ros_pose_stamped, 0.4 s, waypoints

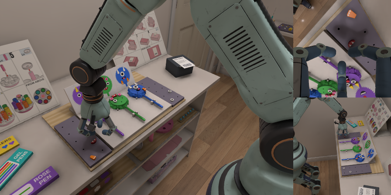R 454 100 76, -1 0 -100, 98 20 -1, 27, tips 0 -22 132, 18 11 133, -18 10 132. Base. Camera 60 393 606, 44 -65 -62, -80 -59 4
pose: {position: {x: 0.4535, y: 0.1001, z: 0.0762}, orientation: {x: -0.632, y: -0.775, z: 0.004, w: 0.001}}
gripper: {position: 0.0267}
thumb: {thumb_x: 0.0000, thumb_y: -0.0218, thumb_z: 0.1323}
index: {index_x: 0.0184, index_y: 0.0108, index_z: 0.1328}
middle: {middle_x: -0.0183, middle_y: 0.0102, middle_z: 0.1324}
base: {forward: 0.0000, left: 0.0000, turn_left: 0.000}

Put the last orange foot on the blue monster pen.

pose: {position: {x: 0.4207, y: 0.1613, z: 0.0497}, orientation: {x: -0.597, y: -0.802, z: 0.004, w: 0.002}}
gripper: {position: 0.0271}
thumb: {thumb_x: 0.0000, thumb_y: -0.0219, thumb_z: 0.1323}
index: {index_x: 0.0182, index_y: 0.0104, index_z: 0.1321}
middle: {middle_x: -0.0189, middle_y: 0.0102, middle_z: 0.1323}
base: {forward: 0.0000, left: 0.0001, turn_left: 0.000}
